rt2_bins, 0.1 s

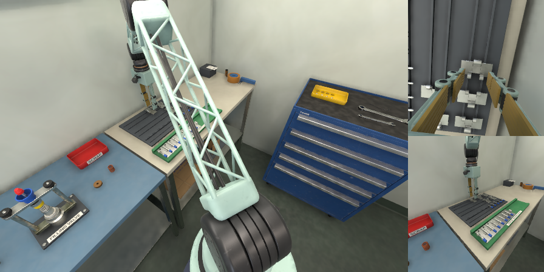R 889 -451 67, 0 0 -100, 100 1 0, 55. Camera 27 143 726, 42 -58 -70, -81 -58 0

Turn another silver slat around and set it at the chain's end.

0 128 128 124 128 128 128 185
